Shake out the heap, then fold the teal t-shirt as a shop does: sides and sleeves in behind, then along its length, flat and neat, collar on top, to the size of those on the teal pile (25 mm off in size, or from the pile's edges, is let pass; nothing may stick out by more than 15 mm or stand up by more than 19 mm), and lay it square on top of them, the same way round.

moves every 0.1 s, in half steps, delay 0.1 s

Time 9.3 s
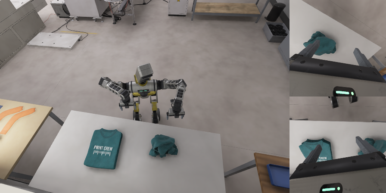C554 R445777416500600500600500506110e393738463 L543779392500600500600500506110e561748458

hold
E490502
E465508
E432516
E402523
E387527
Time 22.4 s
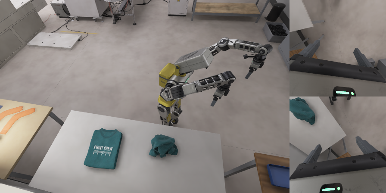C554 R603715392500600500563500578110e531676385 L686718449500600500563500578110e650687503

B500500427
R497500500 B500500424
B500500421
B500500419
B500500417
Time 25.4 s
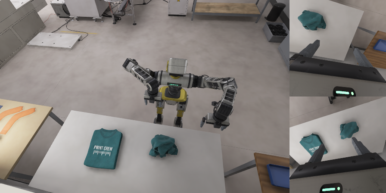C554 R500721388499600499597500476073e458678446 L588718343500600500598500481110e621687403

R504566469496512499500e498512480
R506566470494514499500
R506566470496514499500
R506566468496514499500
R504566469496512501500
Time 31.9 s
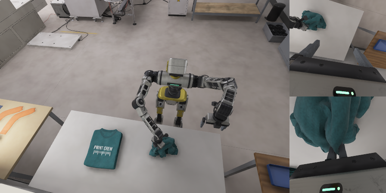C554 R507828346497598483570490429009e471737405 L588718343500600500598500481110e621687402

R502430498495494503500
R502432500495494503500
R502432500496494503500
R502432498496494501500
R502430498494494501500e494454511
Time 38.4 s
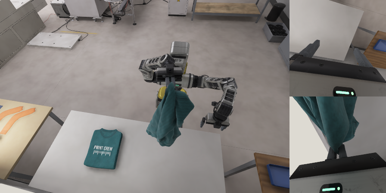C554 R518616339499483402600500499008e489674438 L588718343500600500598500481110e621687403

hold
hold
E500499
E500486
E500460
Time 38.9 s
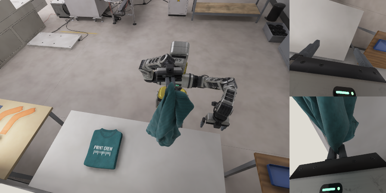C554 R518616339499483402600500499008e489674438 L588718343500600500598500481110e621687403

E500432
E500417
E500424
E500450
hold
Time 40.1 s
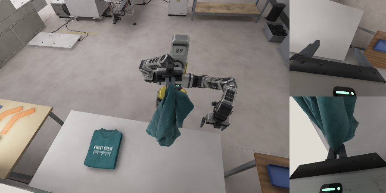C554 R518616339499483402600500499008e489674438 L588718343500600500598500481110e621687403

R496614499518498500500
R498632500514498499500
R500642500512500500500
R502634500512500500500
R502584500508498500500
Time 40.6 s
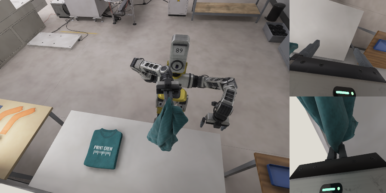C554 R518646339499496400600500498008e472673444 L588718343500600500598500481110e621687402

R500522500
R500466500
R502432500
R502416502500500500500
R502414502
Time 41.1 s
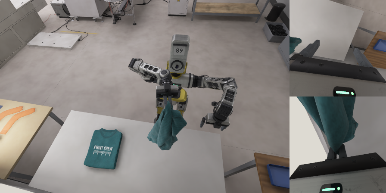C554 R518650339499500400600500499008e471674443 L588718343500600500598500481110e621687402

R502414502
R500414500
R500418500
R500446500
R500482500
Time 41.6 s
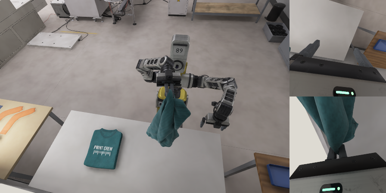C554 R518626339499500400600500499008e488673438 L588718343500600500598500481110e621687403

R498526500
R496564501
R496582501e439496529
R498586500e450498527
R502586500
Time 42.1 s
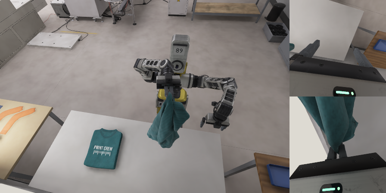C554 R518636339499499400600500499008e479673442 L588718343500600500598500481110e621687402

R502584500
R500584500
R500572500
R500538500
R500496500
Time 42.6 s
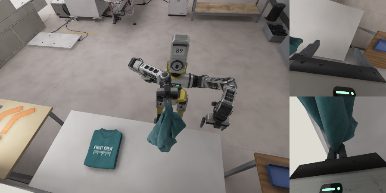C554 R518658339499499400600500499008e469674445 L588718343500600500598500481110e621687402

R500452500
R502424502
R502414502
R500414500
R500414500
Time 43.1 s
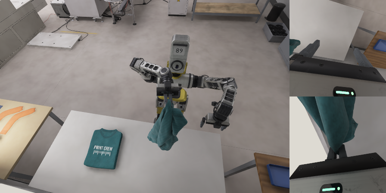C554 R518646339499500400600500499008e474673444 L588718343500600500598500481110e621687403

R500414500
R502414502
R500440500
hold
R498518500
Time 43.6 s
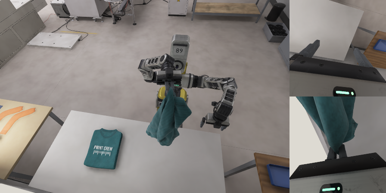C554 R518625339499501400600500499008e488673438 L588718343500600500598500481110e621687403

R496556501
R496578501
R500586500e448496527
R502588500
R500586502
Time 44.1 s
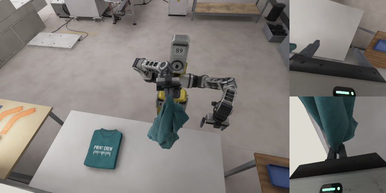C554 R518640339499499400600500499008e477673443 L588718343500600500598500481110e621687403

R500584500
R500576500
R500546500
R500506500
R500460500
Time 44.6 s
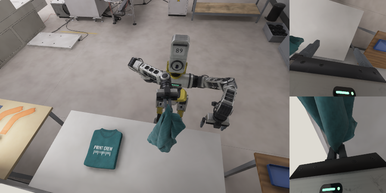C554 R518660339499500400600500499008e469674445 L588718343500600500598500481110e621687402

R502428500
R502414502
R500414502
R500414500
R500414500
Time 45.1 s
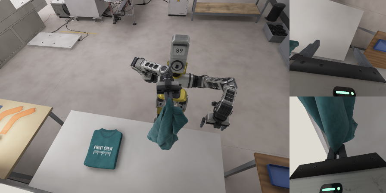C554 R518642339499500400600500499008e476673443 L588718343500600500598500481110e621687403

R502412500
R500432500
R500468500
R498510500
R496550501
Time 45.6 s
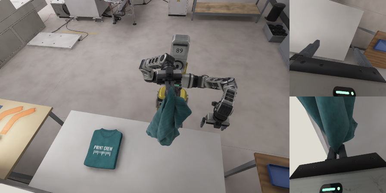C554 R518625339499500400600500499008e489673438 L588718343500600500598500481110e621687403

R496576501
R498584500e447496529
R502586500
R502586502
R500586500
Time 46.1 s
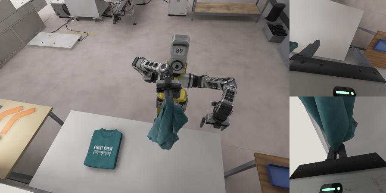C554 R518643339499499400600500499008e476672444 L588718343500600500598500481110e621687402

R498580500e464514493
R500552500e472516485
R500514500
R502474500
R502444500
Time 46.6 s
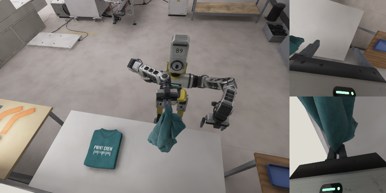C554 R518659339499500400600500499008e468675444 L588718343500600500598500481110e621687402

R500430502
R500430502
R500430500
R502434500
R500458500
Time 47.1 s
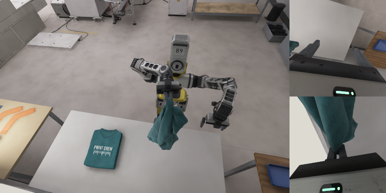C554 R518642339499500400600500499008e475673442 L588718343500600500598500481110e621687403

R500484500
hold
hold
hold
hold
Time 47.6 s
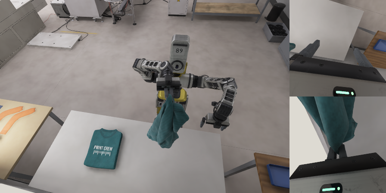C554 R518637339499500400600500499008e478673441 L588718343500600500598500481110e621687403

hold
hold
hold
hold
hold
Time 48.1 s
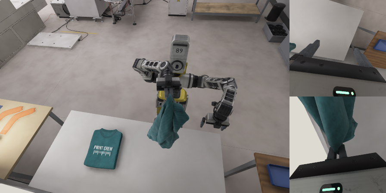C554 R518637339499500400600500499008e478673441 L588718343500600500598500481110e621687403

hold
hold
L496510499491506508478
L491520498483512516500
L493524497479514519500
L491522498479514519500e563526509
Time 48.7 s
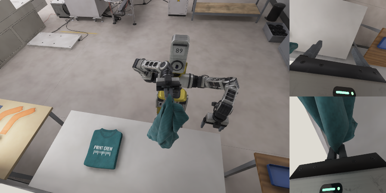C554 R518637339499500400600500499008e478673441 L587721343493599492597505475088e630689405

L489522498479512519500
L489522498481512518500
L490520500481514518500
L490520500479514519500
L489522498479514519500
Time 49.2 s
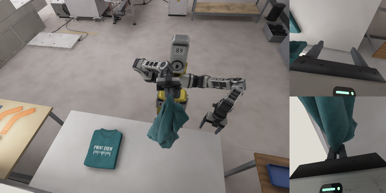C554 R518637339499500400600500499008e478673441 L584726342476594477592514463088e642695408

L489522498479514519500
L490520500481512518500
L490520500481512518500
L492520500479514517500
L492520500479514517500
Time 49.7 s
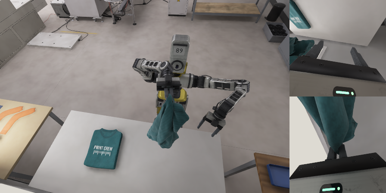C554 R518637339499500400600500499008e478673441 L581732342458583464583520449088e654704412

L490520500479514519500
L490518502479514519500
L490518502481512518500
L490518502481512518500
L488516502485512515500e517550503
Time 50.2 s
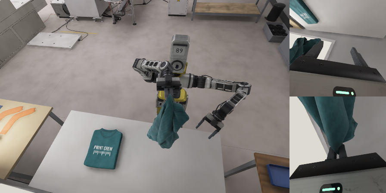C554 R518637339499500400600500499008e478673441 L579737342440567456572522435088e662715416

L494510501490508510500e513566493
L498508500493506506500e506562489
L500506500493504506500e502552491
L498504500495504505500e500552490
L500504500497502505500e498550490
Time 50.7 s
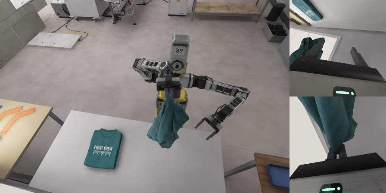C554 R518637339499500400600500499008e478673441 L577740342431556454565521427088e665730415

Re500498502 Le497532495
L500498500498500500500
hold
hold
L500500500
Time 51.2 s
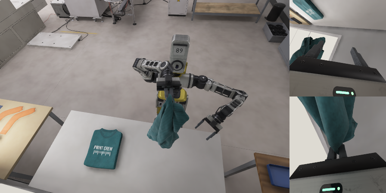C554 R518637339499500400600500499008e478673442 L577740342430554454564520426088e665737414

hold
hold
hold
hold
hold
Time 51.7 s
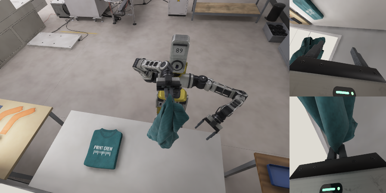C554 R518637339499500400600500499008e478673442 L577740342430554454564520426088e665737414

hold
hold
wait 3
L498494502510496510500
L497490505521490520500
L497486505524488526500
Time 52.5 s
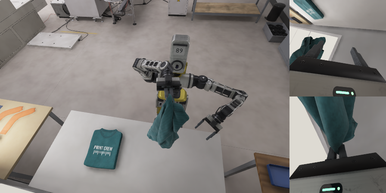C554 R518637339499500400600500499008e478673442 L577740343429553455564524427088e665737414

L497486505524488526500
L496486503523488524500
L496486503523490524500
L496486503524490526500
L497488505524488526500
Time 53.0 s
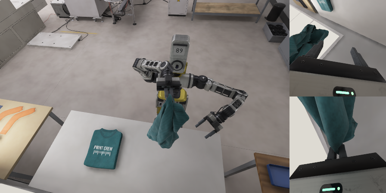C554 R518637339499500400600500499008e478673442 L576736344422546457562554443088e666738415

L497486505523488524500
L495486503523490524500
L495486503523490524500
L496486503523488524500
L496486503523488524500
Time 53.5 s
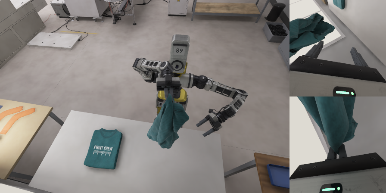C554 R518637339499500400600500499008e478673442 L575732344417536458552578464088e667738417

L496488501524490526500
L496488501524490526500
L496488501523488524500
L496488501523488524500
L496486501523488524500
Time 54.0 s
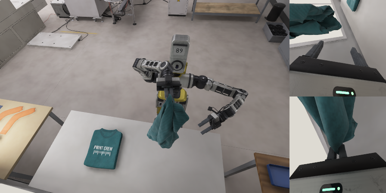C554 R518637339499500400600500499008e478673442 L574729345414526456534593488088e668739419

L496488501523490524500
L496488501523490524500
L496490501527494521500
L495488503531498520500
L495490503532500518500
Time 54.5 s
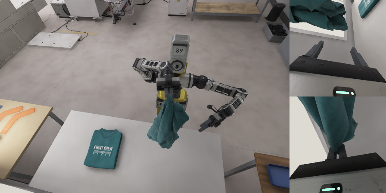C554 R518637339499500400600500499008e478673442 L573726345414518453513598513088e668738420

L495490503532500518500
L494490501532500518500
L494490501532500518500
L492490502532500518500e499494494
L493490504530500518500e499494496
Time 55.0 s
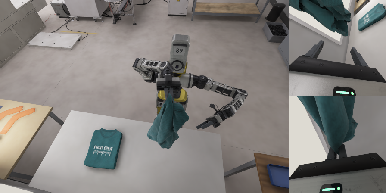C554 R518637339499500400600500499008e478673442 L571723346411516458496590542088e667738418

L495490503530500518500e499498496
L494492501532500518500e496500493
L494490499532500518500e496498493
L492490502532500518500
L492490502532500518500
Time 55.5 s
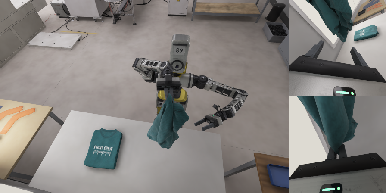C554 R518637339499500400600500499008e478673442 L570720346408512462482572567088e666737416

L492490502532500518500
L494490501532500518500
L494492501532500518500
L492492502532500518500
L492490502532500518500
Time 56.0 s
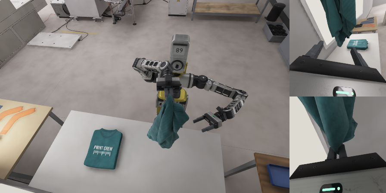C554 R518637339499500400600500499008e478672442 L567718346406507466471541587088e665737415

L492490500532500518500
L492490500532500518500
L492490500532500518500
L492492500530500518500
L496496499519500510500
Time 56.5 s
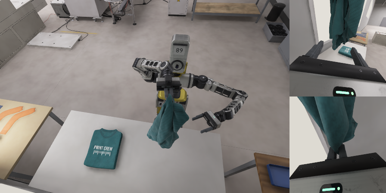C554 R518637339499500400600500499008e478672442 L565715346406502467467511594088e665737414

L498500500507500503500
hold
hold
L487502507495504503478
L472504512489508504500
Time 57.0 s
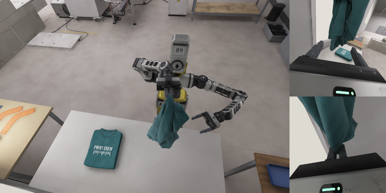C554 R518637339499500400600500499008e478672442 L565715346406500467467501594088e665737413

L466508513487510505500
L466506513487512505500
L468508513487512507500e483514479
L466508513487510507500e484518481
L466506515487510505500
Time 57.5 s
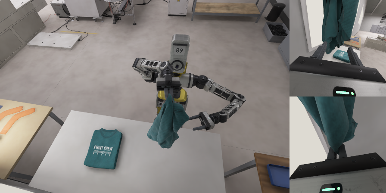C554 R518637339499500400600500499008e478673442 L556717349403492477476510596066e661742409

L466506515487510505500
L468506513489510506500
L468508513489510506500
L466508515487510505500
L468506515489510504500
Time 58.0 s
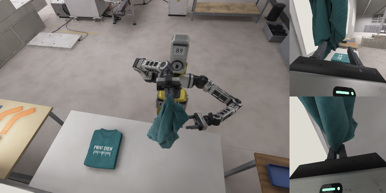C554 R518637339499500400600500499008e478673442 L547718353402485487484521597066e655748403

L481504508493506504500
hold
hold
hold
hold
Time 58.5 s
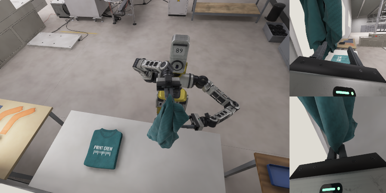C554 R518637339499500400600500499008e478673442 L543719355402482492488526596066e652752400

hold
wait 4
L498498500514502499511
L498494500528504498500
L496494501533506499500
L494494499533504499500
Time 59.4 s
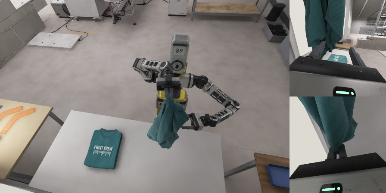C554 R518637339499500400600500499008e478673442 L543718355402484492490513599077e652750400

L492494500533504499500
L492494502533504499500
L490496500535504499500
L488496500535504499500
L488496500533504499500
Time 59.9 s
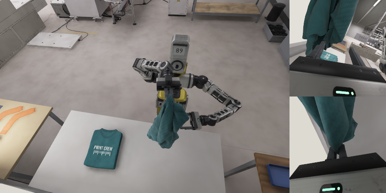C554 R518637339499500400600500499008e478673442 L540717355401487492494482598077e652745399

L486496501533504499500
L484494501533504499500
L484496501533504499500
L484496501533504499500
L482496502533504499500
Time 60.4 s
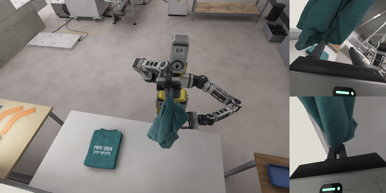C554 R518637339499500400600500499008e478673442 L536716355401490492498453588077e650740397

L482496502533504499500
L480496502531504500500
L478496501518502498500
L473498499506502499500
L469498498
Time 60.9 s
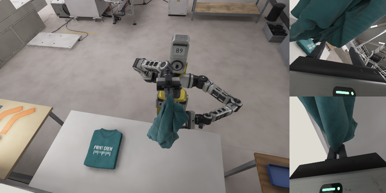C554 R518637339499500400600500499008e478673442 L530715355401492493500433574077e647735395

L465498497
L461496498
L461496498
L475498499
L492500500
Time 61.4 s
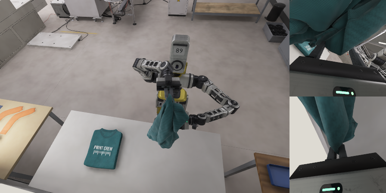C554 R518637339499500400600500499008e478673442 L521714355401492493500433574077e639733390

hold
hold
hold
hold
hold
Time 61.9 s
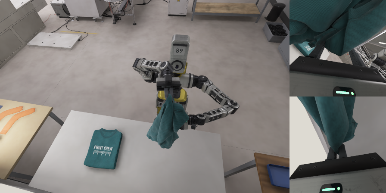C554 R518637339499500400600500499008e478673442 L520714355401492493500433574077e639733389

hold
hold
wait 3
L500500500500500500481
hold
hold
